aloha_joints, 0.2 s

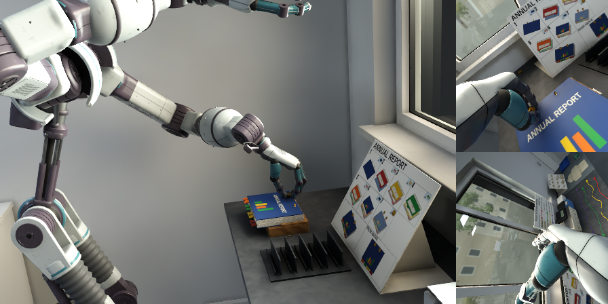R joints 33 102 10 133 -133 66 1, 625 -441 738, 95 30 -1, 27 -87 -41, 119, tips 21 -14 152, 30 130 154, 6 130 155. L joints 61 35 -64 108 23 -74 56, 675 37 79, 0 -1 -100, -99 16 0, 10, tips 29 -46 152, 34 -76 154, 8 -77 153. Torso joints 515. Base. Camera 396 -1630 740, 5 96 -28, 99 -9 -10
[1.059, 0.603, -1.122, 1.886, 0.397, -1.293, 0.981, 0.08, 0.029, -0.046, 0.152, 0.034, -0.076, 0.154, 0.008, -0.077, 0.153, 0.579, 1.774, 0.177, 2.320, -2.319, 1.155, 0.018, 1.00, 0.021, -0.014, 0.152, 0.030, 0.130, 0.154, 0.006, 0.130, 0.155, 0.515, 0.000, 0.000, 0.000]

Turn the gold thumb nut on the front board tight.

[1.061, 0.605, -1.120, 1.888, 0.401, -1.293, 0.976, 0.08, 0.028, -0.045, 0.152, 0.033, -0.077, 0.153, 0.007, -0.078, 0.153, 0.578, 1.774, 0.177, 2.320, -2.319, 1.155, 0.019, 1.00, 0.021, -0.014, 0.152, 0.030, 0.130, 0.154, 0.006, 0.130, 0.155, 0.515, 0.000, 0.000, 0.000]
